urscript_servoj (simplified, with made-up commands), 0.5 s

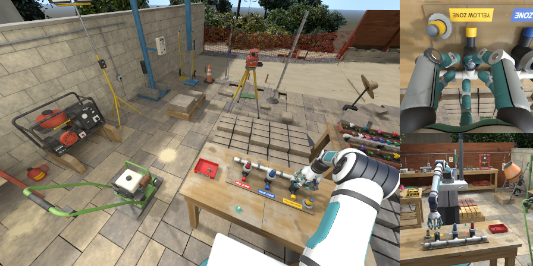R joints 18 62 72 0 47 -53, 682 -198 128, 0 0 -100, 81 58 0, 46, tips 0 -32 147, 29 -10 147, 18 25 147, -18 25 147, -29 -9 147. Torso joints 893. Base. Camera 20 219 982, 67 28 -69, 39 -92 0
servoj([0.3103, 1.0790, 1.2484, 0.0023, 0.8135, -0.9305])
rq_move(180)
set_thumb([0.000, -0.032, 0.147])
set_index([0.029, -0.010, 0.147])
set_middle([0.018, 0.025, 0.147])
set_ring([-0.018, 0.025, 0.147])
set_little([-0.029, -0.009, 0.147])
set_torso([0.893])
set_base([0.000, 0.000, 0.0000])

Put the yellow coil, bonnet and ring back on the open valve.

servoj([0.4386, 1.0104, 1.4006, 0.0021, 0.7331, -1.0576])
rq_move(181)
set_thumb([0.000, -0.031, 0.147])
set_index([0.030, -0.010, 0.147])
set_middle([0.019, 0.025, 0.147])
set_little([-0.030, -0.009, 0.147])
